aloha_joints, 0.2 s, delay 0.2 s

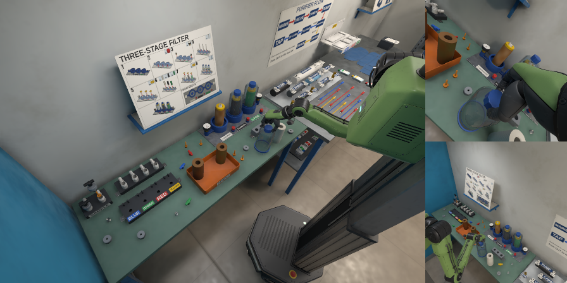R joints -15 9 122 -71 15, 394 -207 180, 0 0 -100, 99 -17 0, 22, tips 14 21 124, 14 72 125, 6 45 63, -10 43 56. Torso joints 936. Base. Camera 323 649 1010, 27 -58 -77, -89 -46 3
[-0.270, 0.163, 2.137, -1.237, 0.264, 0.23, 0.014, 0.021, 0.124, 0.014, 0.072, 0.125, 0.006, 0.045, 0.063, -0.010, 0.043, 0.056, 0.936, 0.000, 0.000, 0.000]

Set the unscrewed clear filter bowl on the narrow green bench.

[-0.272, 0.160, 2.125, -1.221, 0.262, 0.07, 0.014, 0.031, 0.122, 0.016, 0.062, 0.123, 0.006, 0.045, 0.063, -0.010, 0.043, 0.056, 0.936, 0.000, 0.000, 0.000]
